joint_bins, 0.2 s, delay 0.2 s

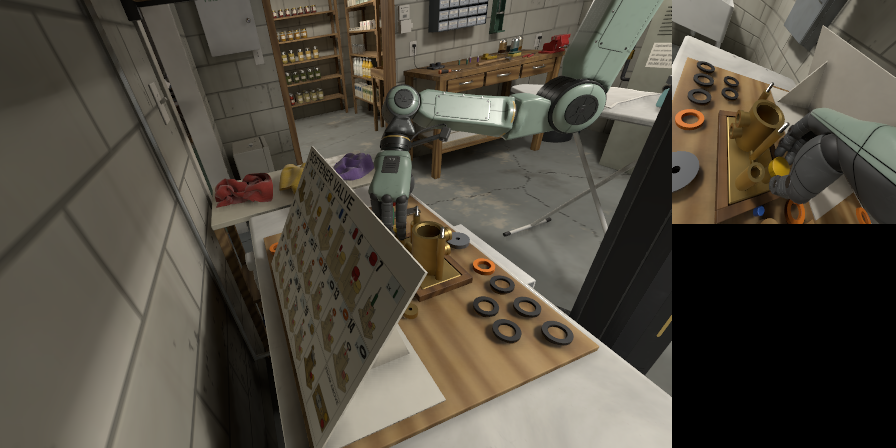R joints -8 9 93 36 -89 -68, 524 192 86, 1 3 -100, 17 98 3, 28, tips 18 29 149, 31 76 150, 8 76 150, -14 52 67. Torso joints 806. Base. Camera 499 752 476, 24 -80 -55, -97 -20 -13

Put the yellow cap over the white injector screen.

128 128 128 128 128 128 87 128 123 127 128 136 128 128 134 128 128 126 130 128 128 128 128
